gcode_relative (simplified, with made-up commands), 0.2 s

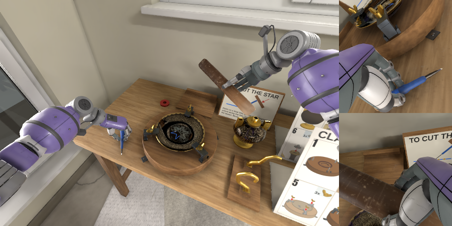R 618 -189 253, -5 77 -63, 70 -42 -58, 42, tips 15 16 124, 21 73 125, 5 74 126, -13 74 121. L 540 229 23, 3 1 -100, -29 96 0, 11, tips 16 -33 124, 24 -57 125, 6 -60 125, -10 -43 56. Base. Head 2 45. Camera 140 3 580, 71 3 -70, 4 -100 0

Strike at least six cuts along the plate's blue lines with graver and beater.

T1 G91 G1 X0.0 Y0.0 Z0.0 A0.0 B0.0 C0.0 S27.7
T2 G91 G1 X0.1 Y-1.0 Z-3.6 A-0.5 B0.2 C0.1 S0.0
